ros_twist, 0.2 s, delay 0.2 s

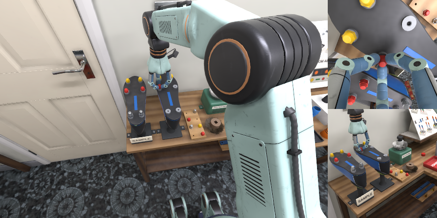R 532 141 205, 0 -1 -100, -100 -5 0, 12, tips 0 -13 146, 12 7 146, -13 7 146. Base. Head -9 52. Camera 54 198 647, 61 -10 -79, -16 -99 0

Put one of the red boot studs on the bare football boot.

twist: {linear: {x: -0.005, y: 0.001, z: 0.001}, angular: {x: 0.01, y: 0.01, z: -2.15}}
gripper: {position: 0.000}
thumb: {thumb_x: 0.000, thumb_y: 0.000, thumb_z: 0.000}
index: {index_x: 0.000, index_y: 0.000, index_z: 0.000}
middle: {middle_x: 0.001, middle_y: 0.008, middle_z: -0.001}
cmd_vel: {linear: {x: 0.000, y: 0.000}, angular: {z: 0.00}}
head: {pan: 0.00, tilt: 0.00}
